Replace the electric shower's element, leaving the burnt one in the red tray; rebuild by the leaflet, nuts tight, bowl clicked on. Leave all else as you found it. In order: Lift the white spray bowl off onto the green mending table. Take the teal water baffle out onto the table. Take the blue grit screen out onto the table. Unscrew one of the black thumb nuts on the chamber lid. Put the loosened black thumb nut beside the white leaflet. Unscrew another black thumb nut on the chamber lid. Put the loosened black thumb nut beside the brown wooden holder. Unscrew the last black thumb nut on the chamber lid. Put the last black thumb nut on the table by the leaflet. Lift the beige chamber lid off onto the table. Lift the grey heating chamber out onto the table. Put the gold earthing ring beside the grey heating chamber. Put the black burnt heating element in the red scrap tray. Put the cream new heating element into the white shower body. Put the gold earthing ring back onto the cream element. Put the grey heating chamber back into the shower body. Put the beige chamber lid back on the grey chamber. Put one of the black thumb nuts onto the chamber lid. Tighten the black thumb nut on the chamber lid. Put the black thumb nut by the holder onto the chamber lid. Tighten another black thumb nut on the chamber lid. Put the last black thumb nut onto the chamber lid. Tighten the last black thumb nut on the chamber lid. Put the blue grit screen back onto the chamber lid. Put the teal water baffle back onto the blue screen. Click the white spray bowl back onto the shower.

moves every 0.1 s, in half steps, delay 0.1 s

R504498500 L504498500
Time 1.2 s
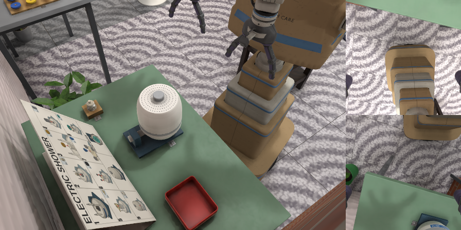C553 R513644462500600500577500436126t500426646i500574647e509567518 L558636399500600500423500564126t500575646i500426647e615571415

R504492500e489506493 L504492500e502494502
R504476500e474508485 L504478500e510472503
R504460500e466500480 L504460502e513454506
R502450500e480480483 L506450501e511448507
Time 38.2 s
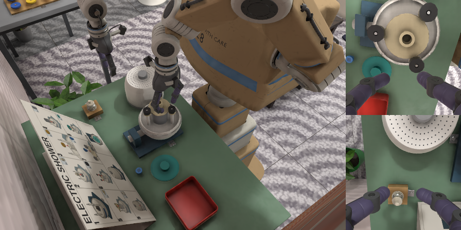C553 R446659417500600500556500417033t500475646i500524647e445570468 L498657377500600499576501565034t500525646i500475647e539552354

L512508514502550498500
L506502503502518500500
hold
hold
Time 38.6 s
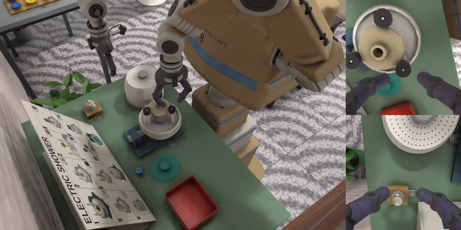C553 R446659417500600500556500417033t500475646i500524647e445570468 L500659381500600500596500529034t500525646i500475647e539551357

hold
hold
L502512500
L502528498
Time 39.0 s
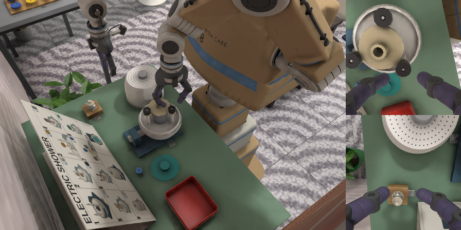C553 R446659417500600500556500417033t500475646i500524647e445570468 L500659381500600500595500530034t500525646i500475647e539551357

L502534498
L502532500e473526489
L504520500e481522488
hold
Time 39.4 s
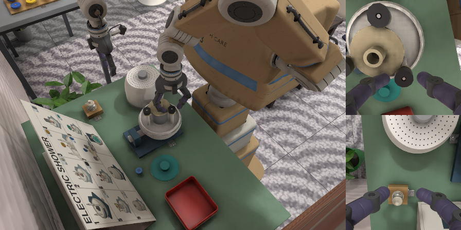C553 R446659417500600500556500417033t500475646i500524647e445570468 L500666381500600500595500530034t500525646i500475647e534555356

L504498500500500500500
hold
Lt500495500i500506500
Lt500498500i500504499
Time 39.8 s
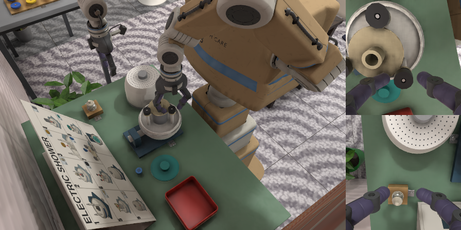C553 R446659417500600500556500417033t500475646i500524647e445570468 L500666381500600500595500530033t500525646i500475647e534556355

Lt500490497i500516495
Lt500496500i500505500
Li500499501
Lt500495499i500508498
Lt500485494i500524489
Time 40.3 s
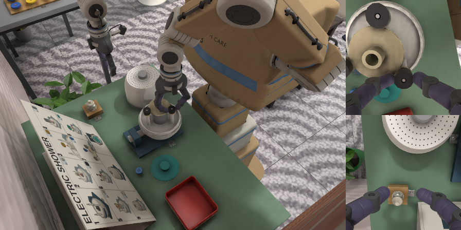C553 R446659417500600500556500417033t500475646i500524647e445570468 L500666381500600500595500530020t500519646i500482646e534556355

L502498498t500477488i500536479
Li500534480
Lt500476488i500535480
Lt500476489
hold
L502496498500492500500
L502496498500454500500
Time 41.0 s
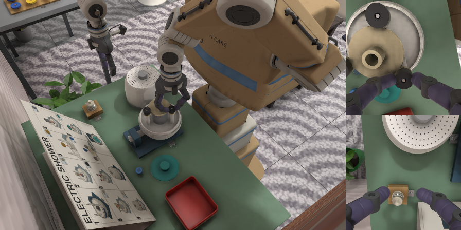C553 R446659417500600500556500417033t500475646i500524647e445570468 L500666381500600500596500530016t500517645i500484645e534556355

L502496500500410500500
L502496500500388500500
L504496500500386502500
L504496500498388502500e494510487
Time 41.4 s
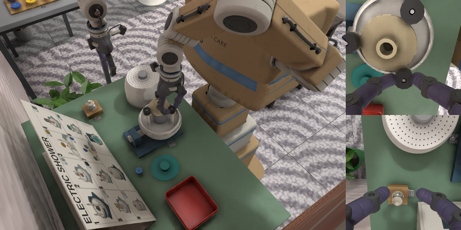C553 R446659417500600500556500417033t500475646i500524647e445570468 L500666380501600500565499576016t500517645i500484645e533559352

L504496500500386500500
L502496500500386500500
L502496500500384500500
L504496500498386500500e493512489
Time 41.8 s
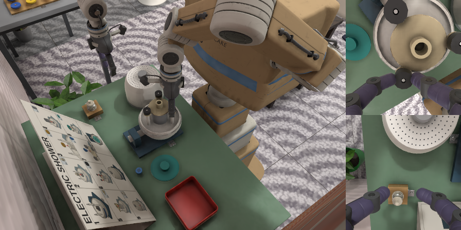C553 R446659417500600500556500417033t500475646i500524647e445570468 L500666380500600500487500599016t500517645i500484645e531561348

L504496500498384500500
L502496502500384502500
L502496502500386502500
L502496500500386500500e493514489
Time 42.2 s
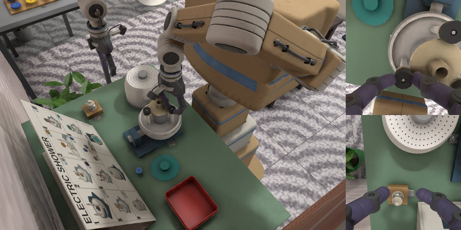C553 R446659417500600500556500417033t500475646i500524647e445570468 L500666380500600500417500556016t500517645i500484645e530564345

L502496502500388500500
L502496502500386500500
L502496502500384500500
L502496502500386500500e495516491
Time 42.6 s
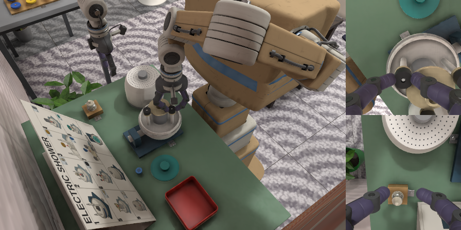C553 R446659417500600500556500417033t500475646i500524647e445570468 L500666380500600500407500464016t500517645i500484645e528569341

L502496502498386500500
L502496502498386500500
L500496502500386502500
L500496500500386502500e495514491
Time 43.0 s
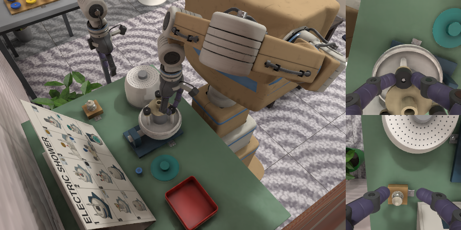C553 R446659417500600500556500417033t500475646i500524647e445570468 L500666380501600500465500406016t500517645i500484645e527572339

L500496500500384500500
L500496500500384500500
L500496500500394500500
L500496500500434502500
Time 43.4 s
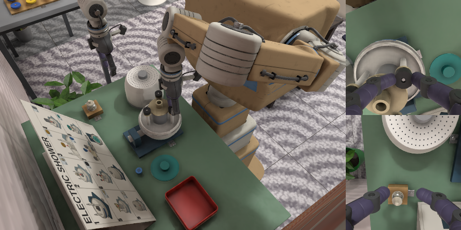C553 R446659417500600500556500417033t500475646i500524647e445570468 L500666380501600500538500408016t500517645i500484645e526575338

hold
hold
L502496500500500500500
hold
